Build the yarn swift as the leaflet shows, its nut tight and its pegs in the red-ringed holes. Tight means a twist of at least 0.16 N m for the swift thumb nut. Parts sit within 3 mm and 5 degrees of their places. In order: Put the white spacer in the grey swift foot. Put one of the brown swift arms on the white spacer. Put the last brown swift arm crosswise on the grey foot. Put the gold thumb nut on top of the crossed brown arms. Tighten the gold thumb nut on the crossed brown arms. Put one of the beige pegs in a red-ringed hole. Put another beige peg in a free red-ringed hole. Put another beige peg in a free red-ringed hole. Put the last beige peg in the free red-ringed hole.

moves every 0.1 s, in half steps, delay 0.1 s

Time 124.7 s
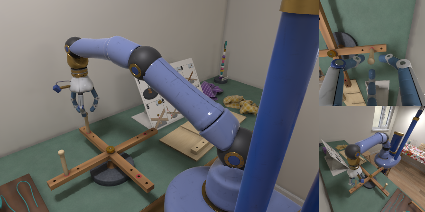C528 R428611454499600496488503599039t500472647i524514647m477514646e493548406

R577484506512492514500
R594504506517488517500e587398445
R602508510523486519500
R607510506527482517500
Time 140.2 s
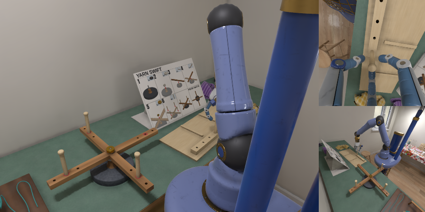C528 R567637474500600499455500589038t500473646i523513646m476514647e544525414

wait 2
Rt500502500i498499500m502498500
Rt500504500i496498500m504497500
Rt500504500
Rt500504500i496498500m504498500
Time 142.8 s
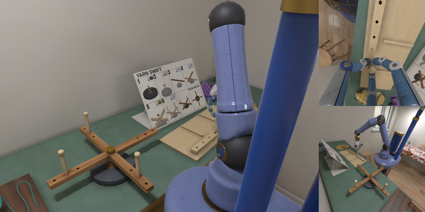C528 R567630475500600500455500589007t500489645i510505646m490506646e545522410

R500448500
R500466500
hold
hold
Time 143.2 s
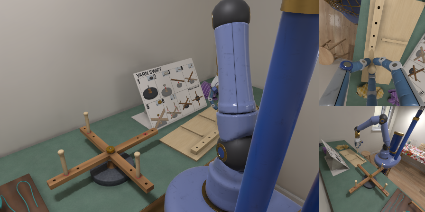C528 R567622475500600500455500589007t500489645i510505646m490506646e545521407

hold
R479496492503500500500
R455492487507500500500
R431488480514500501500
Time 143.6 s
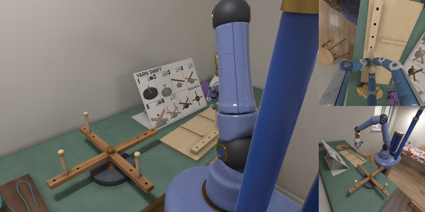C528 R563622473500600502455498589007t500489645i510505646m490506646e545519403

R416488473519500501500
R406486469522500504500
R403486467524500508500
R402488468523500509500
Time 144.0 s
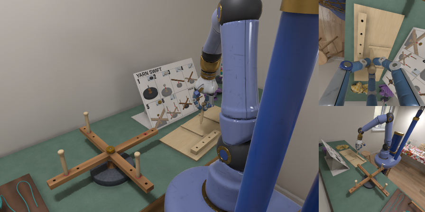C528 R543619468498598518456483588007t500489645i510505646m490506646e547514388

R402488468519500511500
R401488470509498511500
R402486471497498508500
R401488473486498502500
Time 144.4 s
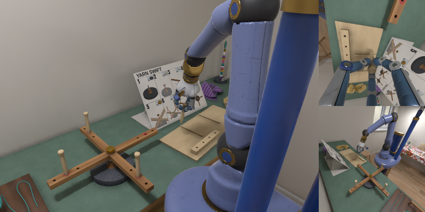C528 R522616462492596526456474586007t500489645i510505646m490506646e549513380

R398488473478498499500
R400488474475500497500
R400488474476500492500i470485476m530482474
R404490475477500491500
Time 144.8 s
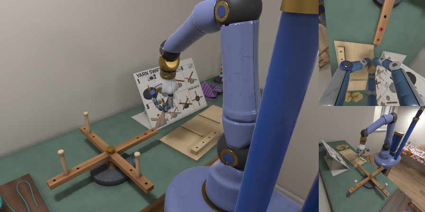C528 R501614456495599510456489589007t500489645i510505646m490506646e539515386

R413494477481500492500
R434506482489500495500
R457518488495498496500
R479514495
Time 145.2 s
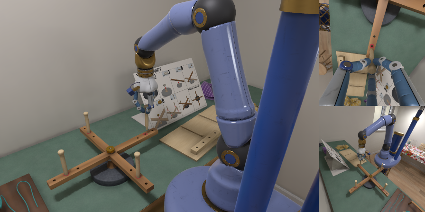C528 R487615451501600501455500589007t500489645i510505646m489506646e530518391

R496504499499500502500
hold
hold
R501506498
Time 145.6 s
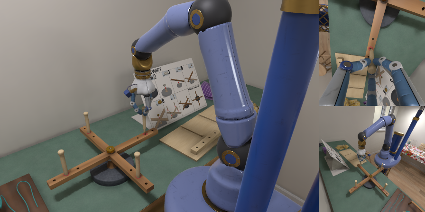C528 R486615451500600500455500589007t500489645i510505646m489506646e529518392

R504510498
R504510498
R504508498
R502506497
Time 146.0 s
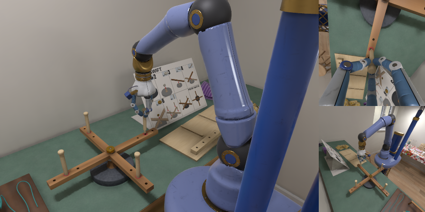C528 R487618451500600500455500589007t500489645i510505646m489506646e529518392

R501504498
R500506500
R500510500
R500512500
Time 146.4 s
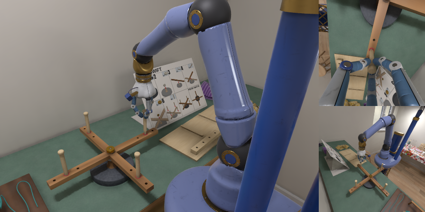C528 R487619451500600500455500589007t500489645i510505646m489506646e529518392

R500514500
R500516500
R500516500
R500510500
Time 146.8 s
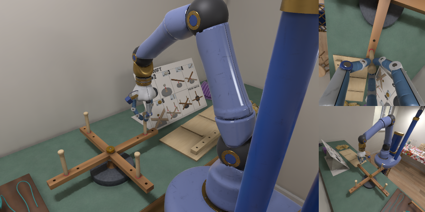C528 R487622451500600500455500589007t500489645i510505646m489506646e528519393

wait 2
Rt500516491i476489484m524486482
Rt500506497i491496495m509495495
Rt500499500i501500500m499500500
Rt500499500i501500500m499500500
Rt500498500i501501500m499501500
Rt500498499i501501499m499501499
Rt500494500i506503500m495503500
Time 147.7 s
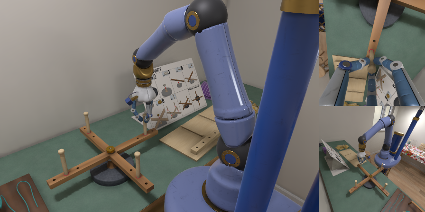C528 R487623451500600500455500589013t500486646i512507646m487507647e527519393

Rt500488501i512507500m489507500
Rm490506500
hold
Rt500497500
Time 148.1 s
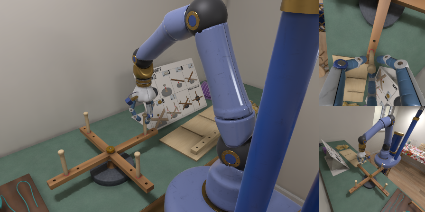C528 R487623451500600500455500589035t500475646i522512646m478513646e527519393

hold
R502498501
R502480501
R500458500
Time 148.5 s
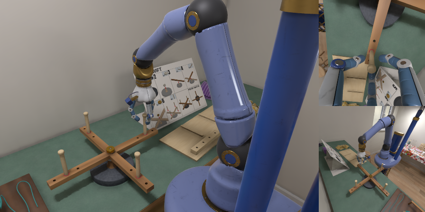C528 R487622451500600500455500589039t500473646i524513646m476514646e528519393

R501436498
R502422497503500502500
R504416495510500510500
R509420491517500517500
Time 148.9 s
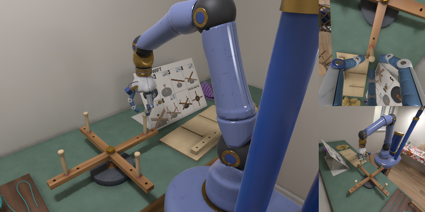C528 R487608450498600503455497589039t500473646i524514646m476514646e535516387

R510436490522500521500
R507454490523500519500
R506462492518500516500
R505466494513500512500
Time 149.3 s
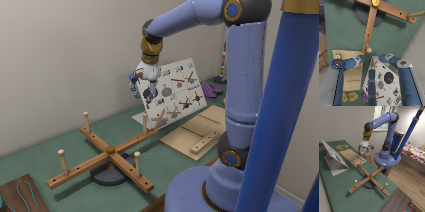C528 R488596449485597518457477587039t500473646i524514646m476514646e549512376

R504478495
R501492498
R499500502500500500500
hold
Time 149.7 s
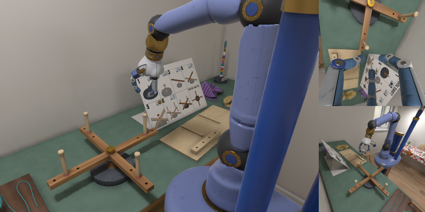C528 R489592448481595522458471586039t500473646i524514646m476514646e552512374

hold
hold
hold
hold
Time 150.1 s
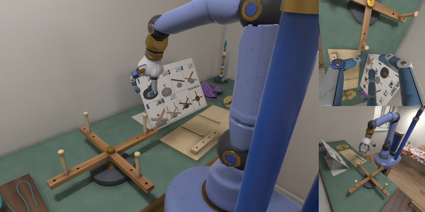C528 R489592448480595522458471586039t500473646i524514646m476514646e552512374

hold
hold
hold
hold
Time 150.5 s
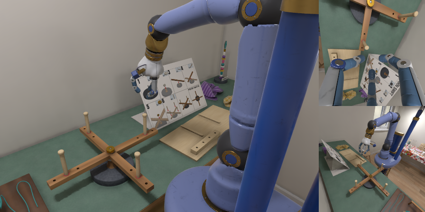C528 R489592448480595522458471586039t500473646i524514646m476514646e552512374

done
